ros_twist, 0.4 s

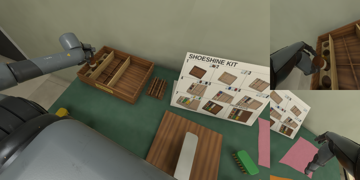R 461 -520 248, 0 0 -100, 100 0 0, 96, tips 17 -13 122, 29 106 123, 6 107 125, -18 107 121. L 499 554 123, 1 2 -100, -85 -53 -2, 19, tips 16 -23 124, 26 -73 125, 6 -45 63, -13 -42 57. Base. Head 29 56. Camera 113 34 662, 49 27 -83, 48 -88 0

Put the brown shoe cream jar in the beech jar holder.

right_twist: {linear: {x: 0.000, y: 0.000, z: 0.000}, angular: {x: 0.00, y: 0.00, z: 0.00}}
right_gripper: {position: 0.096}
right_thumb: {thumb_x: 0.000, thumb_y: 0.000, thumb_z: 0.000}
right_index: {index_x: 0.000, index_y: 0.000, index_z: 0.000}
right_middle: {middle_x: 0.000, middle_y: 0.000, middle_z: 0.000}
right_ring: {ring_x: 0.000, ring_y: 0.000, ring_z: 0.000}
left_twist: {linear: {x: 0.000, y: 0.002, z: -0.048}, angular: {x: 0.00, y: 0.00, z: 0.00}}
left_gripper: {position: 0.004}
left_thumb: {thumb_x: 0.000, thumb_y: 0.000, thumb_z: 0.000}
left_index: {index_x: 0.000, index_y: 0.000, index_z: 0.000}
left_middle: {middle_x: 0.000, middle_y: 0.000, middle_z: 0.000}
left_ring: {ring_x: 0.000, ring_y: 0.000, ring_z: 0.000}
cmd_vel: {linear: {x: 0.000, y: 0.000}, angular: {z: 0.000}}
head: {pan: 0.00, tilt: 0.00}
